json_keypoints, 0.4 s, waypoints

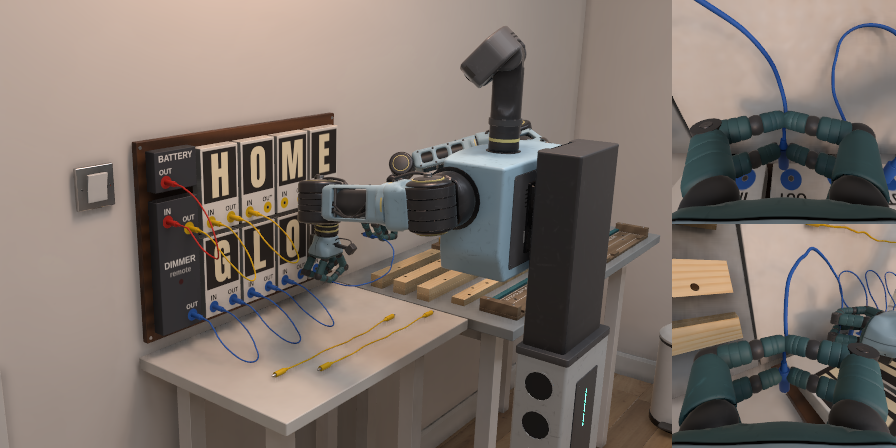R 508 -194 135, 3 50 -86, 0 86 50, 0, tips 19 -4 107, 19 6 107, -19 10 106, -19 -10 106. L 529 -16 61, 2 0 -100, 1 100 0, 0, tips 18 5 107, 19 -5 107, -19 -10 107, -19 9 106. Base. Camera -667 1423 741, 61 -75 -27, -78 -63 1
{"right": {"points": [504.9, -253.8, 238.4, 508.0, -202.2, 129.7, 508.1, -184.9, 139.7], "thumb": [18.6, -4.4, 106.7], "index": [18.6, 5.9, 106.7], "middle": [-18.6, 9.9, 106.2], "ring": [-18.6, -9.8, 106.0]}, "left": {"points": [525.6, -15.7, 181.3, 528.7, -6.0, 61.3, 528.5, -26.0, 61.4], "thumb": [18.5, 5.1, 106.7], "index": [18.6, -5.2, 107.0], "middle": [-18.6, -10.2, 106.6], "ring": [-18.6, 9.4, 106.0]}, "base": [0.0, 0.0, 0.000]}

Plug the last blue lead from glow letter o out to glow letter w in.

{"right": {"points": [504.8, -253.9, 238.4, 508.0, -202.3, 129.6, 508.1, -185.0, 139.7], "thumb": [18.7, 8.3, 94.9], "index": [18.6, -13.1, 87.1], "middle": [-18.6, -9.6, 87.4], "ring": [-18.6, 8.9, 88.1]}, "left": {"points": [542.0, -6.4, 178.4, 545.0, 3.4, 58.4, 544.8, -16.6, 58.5], "thumb": [18.1, -7.8, 95.0], "index": [18.6, 13.9, 86.5], "middle": [-18.6, 9.1, 88.1], "ring": [-18.6, -9.4, 87.9]}, "base": [0.2, 0.0, 0.000]}
